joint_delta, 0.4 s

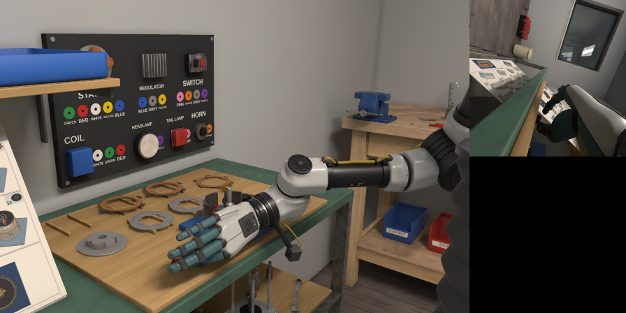R joints -7 24 98 82 -27 -132, 509 -276 34, 91 -18 -37, 24 96 13, 55, tips 19 31 125, 21 63 125, 4 139 114, -16 134 108, -35 118 91. Torso joints 437. Base. Camera 506 402 405, -11 -95 -27, -99 12 1

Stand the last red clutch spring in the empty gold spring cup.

R504498483524499471499t501500499i500500500m500500500r500500500l500500500 B500500500
